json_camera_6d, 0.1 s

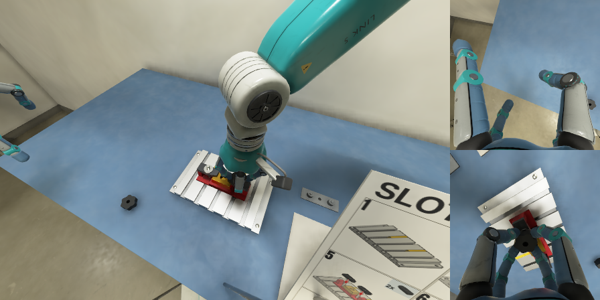R 33 60 367, 0 62 79, -99 -11 9, 27, tips 0 -20 122, 21 0 122, 0 21 122, -20 0 122. L -406 -66 301, -16 16 97, 83 -51 22, 61, tips 0 37 123, 92 0 112, 0 -37 123, -96 0 109. Base. Head -6 52. Camera 411, 0 -61 -79
{"right": {"position": [0.033, 0.060, 0.367], "rotation": [-0.144, 0.777, -0.612, -0.990, -0.111, 0.092], "gripper": 0.027, "thumb": [0.000, -0.020, 0.122], "index": [0.021, 0.000, 0.122], "middle": [0.000, 0.021, 0.122], "ring": [-0.020, 0.000, 0.122]}, "left": {"position": [-0.406, -0.066, 0.301], "rotation": [-0.534, -0.843, 0.056, 0.830, -0.511, 0.221], "gripper": 0.061, "thumb": [0.000, 0.037, 0.123], "index": [0.092, 0.000, 0.112], "middle": [0.000, -0.037, 0.123], "ring": [-0.096, 0.000, 0.109]}, "base": [0.000, 0.000, 0.000], "head": [-0.103, 0.908]}

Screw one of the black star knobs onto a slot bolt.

{"right": {"position": [0.033, 0.060, 0.369], "rotation": [-0.144, 0.778, -0.612, -0.990, -0.112, 0.092], "gripper": 0.012, "thumb": [0.000, -0.007, 0.116], "index": [-0.001, 0.004, 0.111], "middle": [0.001, -0.002, 0.109], "ring": [0.000, 0.004, 0.112]}, "left": {"position": [-0.406, -0.066, 0.300], "rotation": [-0.534, -0.843, 0.056, 0.830, -0.511, 0.221], "gripper": 0.062, "thumb": [0.000, 0.037, 0.123], "index": [0.096, 0.000, 0.109], "middle": [0.000, -0.038, 0.123], "ring": [-0.096, 0.000, 0.109]}, "base": [0.000, 0.000, 0.000], "head": [-0.104, 0.908]}
